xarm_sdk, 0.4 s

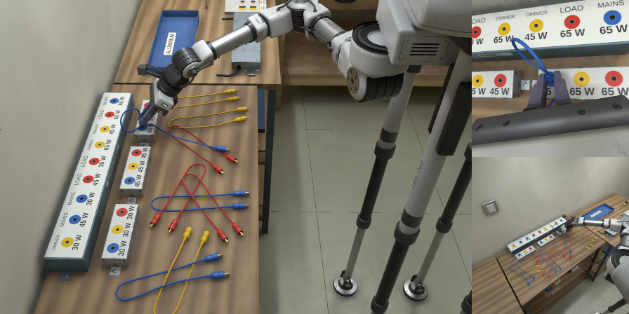R 834 -145 887, 61 13 -78, 19 -98 -1, 13. Base. Camera 516 976 1804, 3 -73 -69, -100 -4 -1
arm.set_servo_cartesian([833.5, -144.6, 887.2, -179.5, -38.5, 10.9])
arm.set_gripper_position(104)
base.move(0.0, 0.0, 0.0)

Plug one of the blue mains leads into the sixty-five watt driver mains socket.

arm.set_servo_cartesian([833.6, -144.5, 879.1, -179.5, -38.3, 10.9])
arm.set_gripper_position(0)
